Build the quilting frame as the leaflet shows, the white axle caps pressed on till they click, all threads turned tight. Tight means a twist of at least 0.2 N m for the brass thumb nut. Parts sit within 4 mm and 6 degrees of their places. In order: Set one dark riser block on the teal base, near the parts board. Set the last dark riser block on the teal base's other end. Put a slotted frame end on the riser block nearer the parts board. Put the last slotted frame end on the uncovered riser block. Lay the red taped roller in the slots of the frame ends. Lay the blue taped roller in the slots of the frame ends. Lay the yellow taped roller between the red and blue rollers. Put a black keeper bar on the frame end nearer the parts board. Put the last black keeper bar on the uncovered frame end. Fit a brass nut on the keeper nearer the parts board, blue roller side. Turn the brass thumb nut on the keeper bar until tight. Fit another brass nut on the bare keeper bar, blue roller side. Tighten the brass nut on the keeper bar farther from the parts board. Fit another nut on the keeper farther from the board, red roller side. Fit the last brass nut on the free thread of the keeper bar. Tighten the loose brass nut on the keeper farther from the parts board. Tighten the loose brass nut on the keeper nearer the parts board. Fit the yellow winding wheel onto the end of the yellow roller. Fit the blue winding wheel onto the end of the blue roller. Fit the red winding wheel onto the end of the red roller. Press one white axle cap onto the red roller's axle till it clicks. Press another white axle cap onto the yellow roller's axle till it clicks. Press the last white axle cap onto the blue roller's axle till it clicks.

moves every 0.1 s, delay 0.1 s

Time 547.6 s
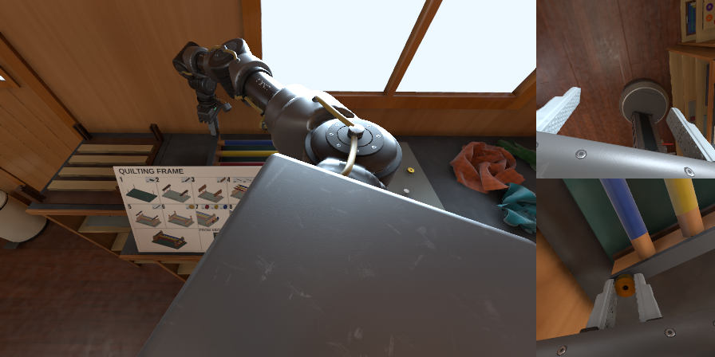C553 R444645422499600500466500406023e481559376 L353574209500600500544500590110e391496160 E436553

R502502500500559500500e500501501
R502502500500559500500e500501501
R502502499500559500500e498504500
R502502499500559500500e495507498
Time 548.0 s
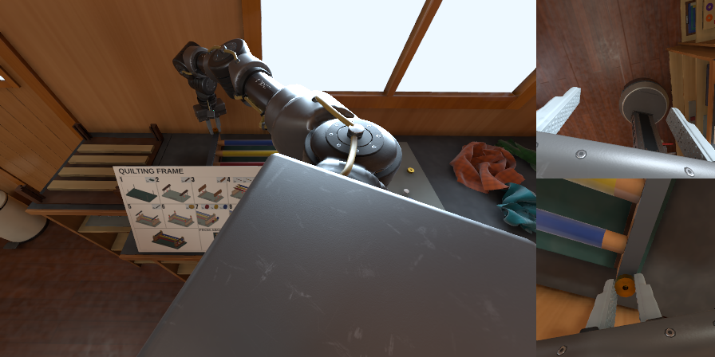C553 R444645423500600501405500468023e480559376 L353574209500600500544500590110e390496160 E436553

R502502499499556500500e493508495
R501502499499538500500
hold
hold
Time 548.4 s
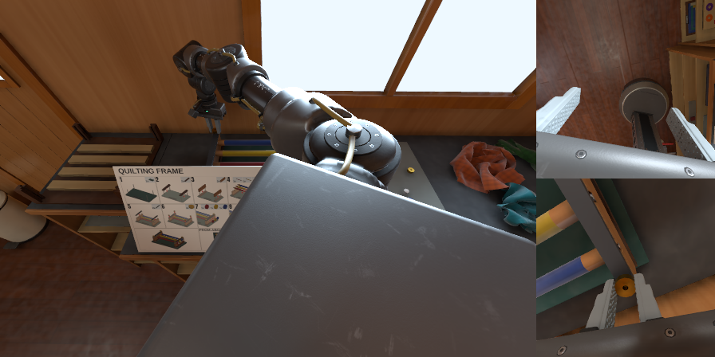C553 R444645423500600500404500527023e478561374 L353573209500600500544500590110e391495160 E436553

hold
R501502499500500500512
hold
hold
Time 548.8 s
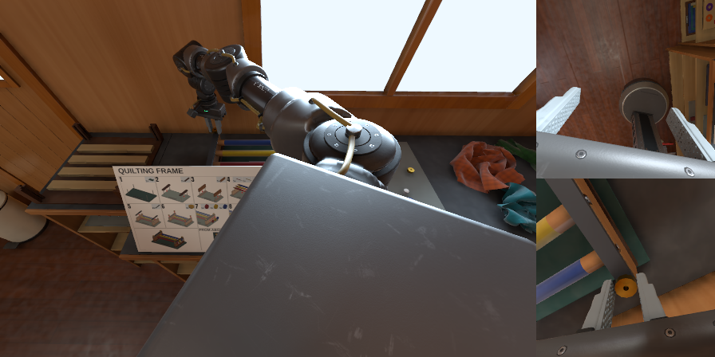C553 R444645422500600500405500530035e479561375 L353573209500600500544500590110e391495160 E436553

hold
R500500500500489500500
R500500500500468500500
R500500500500450500500e506493505
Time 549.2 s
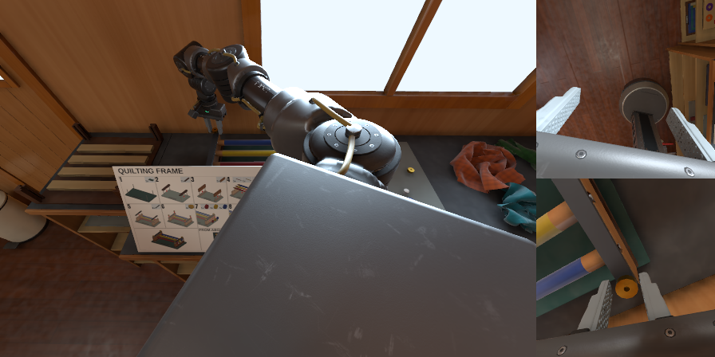C553 R444645422500600500402500520035e479561375 L353573209500600500544500590110e391495160 E436553

R501499500500444500500
R501499500500443500500
R500500500500443500500e505491503
R499500500500443500500
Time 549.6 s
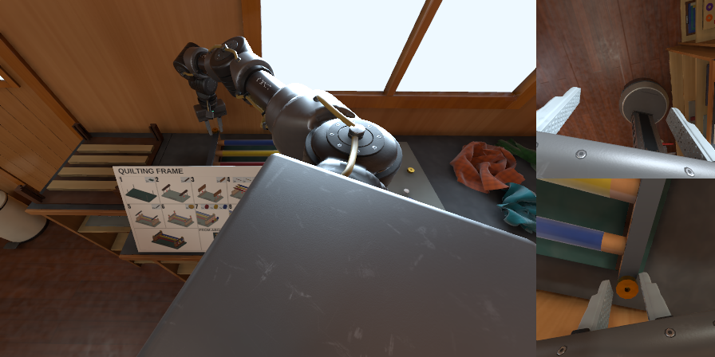C553 R444645422500600500415500447035e481558376 L353573209500600500544500590110e390495160 E436553

R500500500500443500500
R500500500500443500500
R501500500500443500500e501496501
R500499500500443500500e499500500
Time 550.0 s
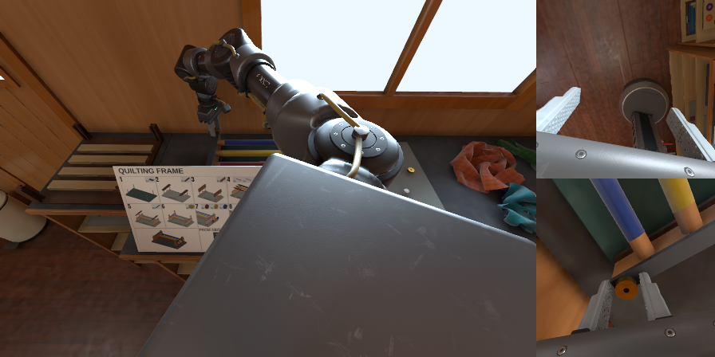C553 R444645422500600500487500401035e482554377 L353573209500600500544500590110e390496160 E436553

R500500500500443500500
R500500500500442500500e499501500
R500500499500443500500
R500500500500443500500e498501500
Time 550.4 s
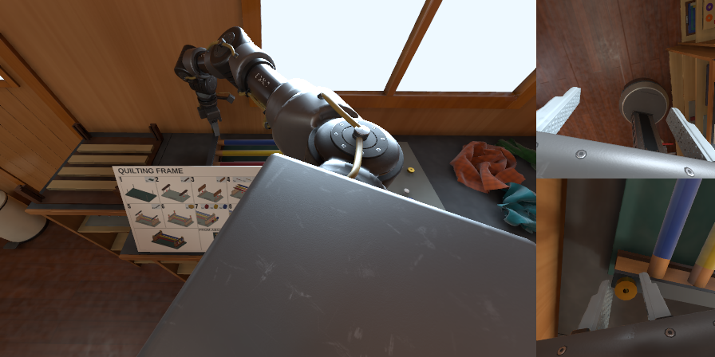C553 R444645422500600500561500421035e482554377 L353573209500600500544500590110e391495160 E436553

R501500500500443500500e499502500
R500499500500443500500e499502499
R500500500500443500500e500501499
R500500500500443500500e500500499
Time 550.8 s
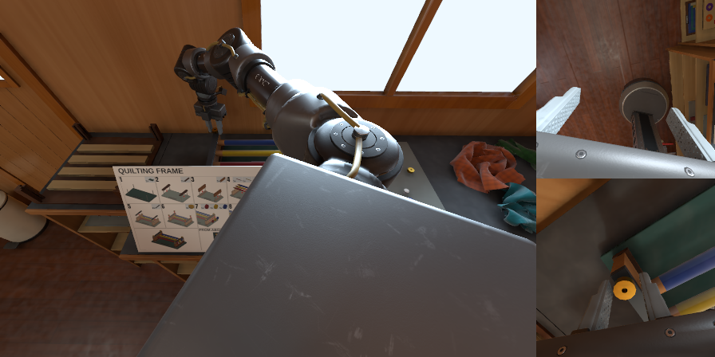C553 R444645422500600500599500487035e482554377 L353573209500600500544500590110e390495160 E436553

R500500500500443500500e500500500
R500499500500443500500e500499500
R500500500500443500500e500500500
R500499500500443500500e500500499
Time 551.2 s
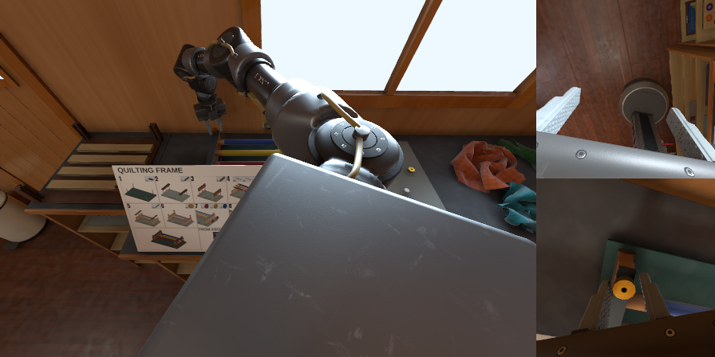C553 R444645422500600500585500553035e482554377 L353573209500600500544500590110e391495160 E436553

R500500499500443500500e500501500
R500500499500443500500
R501501500500442500500e502501500
R501500500500443500500
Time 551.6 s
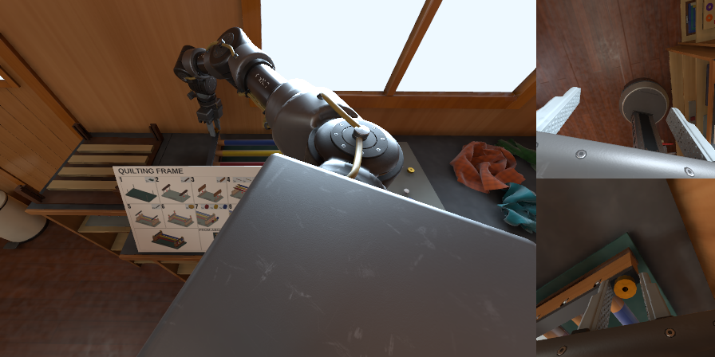C553 R444645422500600500523500597035e482554377 L353573209500600500544500590110e390495160 E436553

R500500500499443500500e499501499
R500499500499455500500
R499499500500475500500
hold
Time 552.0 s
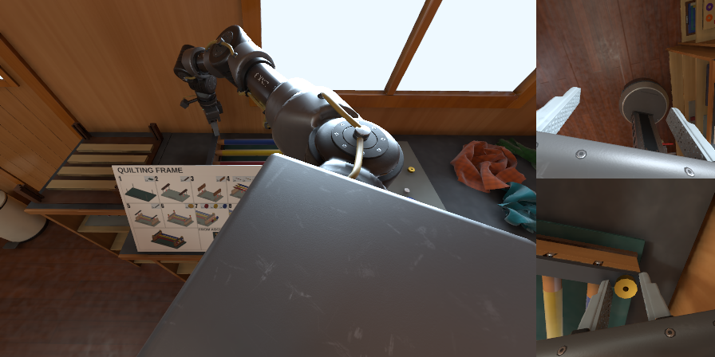C553 R444644422500600500454500589035e482553377 L353573209500600500544500590110e391495160 E436553

hold
hold
R501500500500500500465
hold
hold
